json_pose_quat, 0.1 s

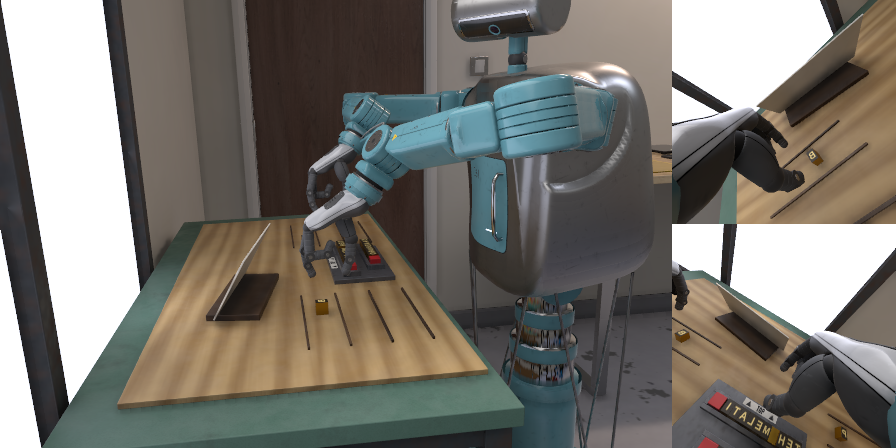R 472 -42 146, 0 26 -97, 100 0 0, 27, tips 15 17 124, 15 76 125, 6 43 75. L 503 220 96, 1 0 -100, -100 0 -1, 27, tips 15 -18 125, 15 -76 126, 7 -43 74. Base. Camera 587 1141 401, -10 -97 -24, -99 12 -4
{"right": {"position": [0.472, -0.042, 0.146], "rotation": [0.093, -0.703, -0.699, -0.092], "gripper": 0.027, "thumb": [0.015, 0.017, 0.124], "index": [0.015, 0.076, 0.125], "middle": [0.006, 0.043, 0.075]}, "left": {"position": [0.503, 0.220, 0.096], "rotation": [0.002, -0.705, 0.709, -0.002], "gripper": 0.027, "thumb": [0.015, -0.018, 0.125], "index": [0.015, -0.076, 0.126], "middle": [0.007, -0.043, 0.074]}, "base": [0.000, 0.000, 0.000]}

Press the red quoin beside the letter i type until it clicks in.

{"done": true}
